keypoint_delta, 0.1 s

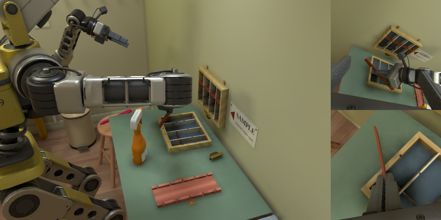R -2 596 967, 18 86 47, 94 -1 -35, 2. L -175 333 1071, 89 46 -10, 12 -41 -90, 110. Base. Camera 666, -2 52 85, 100 3 0

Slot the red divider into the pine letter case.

R528501481485500502478500510 L500500500 B500500500
